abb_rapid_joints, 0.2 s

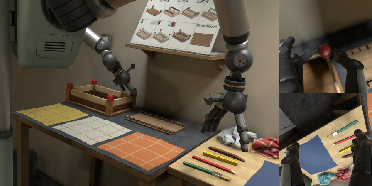R joints -53 133 27 104 -52 16 49, 508 -380 168, 0 0 -100, 0 100 0, 126, tips 0 -75 145, 23 74 147, 0 74 147, -23 74 147. L joints 93 70 -127 111 -19 -38 -159, 595 399 109, 68 10 -73, 4 -99 -10, 24, tips 0 21 144, 23 -78 145, 0 -21 146, -23 -78 145. Torso joints 791. Base. Camera -138 -969 480, 48 85 -24, 88 -47 9
T_ROB_R: MoveAbsJ [-52.7,132.8,27.3,104.0,-52.3,16.2,48.5], vmax, fine, tool0;
T_ROB_R: g_MoveTo 126.1;
T_ROB_R: Set_thumb [0.0,-75.3,145.1];
T_ROB_R: Set_index [23.0,73.6,146.7];
T_ROB_R: Set_middle [0.0,73.6,146.7];
T_ROB_R: Set_ring [-23.0,73.6,146.7];
T_ROB_L: MoveAbsJ [93.0,70.2,-127.0,110.8,-19.4,-38.1,-159.2], vmax, fine, tool0;
T_ROB_L: g_MoveTo 24.2;
T_ROB_L: Set_thumb [0.0,20.7,143.6];
T_ROB_L: Set_index [23.0,-77.9,144.9];
T_ROB_L: Set_middle [0.0,-21.2,145.5];
T_ROB_L: Set_ring [-23.0,-78.1,145.2];
Set_torso [790.7];
Set_base [0.0,0.0,0.0];

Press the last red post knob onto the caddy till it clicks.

T_ROB_R: MoveAbsJ [-52.8,132.9,27.4,103.9,-52.3,16.2,48.5], vmax, fine, tool0;
T_ROB_L: MoveAbsJ [92.6,69.9,-127.1,110.4,-18.9,-37.9,-159.3], vmax, fine, tool0;
T_ROB_L: g_MoveTo 9.6;
T_ROB_L: Set_thumb [0.0,-8.6,129.1];
T_ROB_L: Set_index [23.0,-78.0,144.8];
T_ROB_L: Set_middle [0.0,23.7,118.6];
T_ROB_L: Set_ring [-23.0,-77.7,145.4];
Set_base [0.0,-0.1,0.0];
